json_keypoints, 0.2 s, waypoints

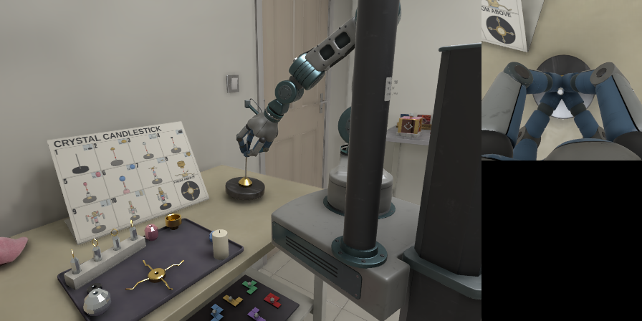R 496 22 173, 58 24 -78, -24 -86 -45, 3, tips 0 -10 153, 10 0 153, 0 12 154, -11 0 154. Base. Camera -323 558 421, 82 -51 -28, -54 -84 -4
{"arm": {"points": [426.5, -6.7, 266.0, 499.0, 31.8, 177.8, 493.4, 12.0, 167.5], "thumb": [0.0, -10.1, 152.7], "index": [9.7, 0.0, 152.6], "middle": [0.0, 11.8, 153.6], "ring": [-11.5, 0.0, 153.7]}, "base": [0.0, 0.0, 0.000]}

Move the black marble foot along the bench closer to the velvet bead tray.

{"arm": {"points": [425.8, -6.3, 253.5, 498.2, 30.9, 164.8, 493.4, 13.7, 155.9], "thumb": [0.0, -5.7, 150.2], "index": [-0.2, 0.5, 146.2], "middle": [-0.5, -0.2, 146.7], "ring": [0.5, 0.5, 146.3]}, "base": [0.4, 0.0, -0.001]}
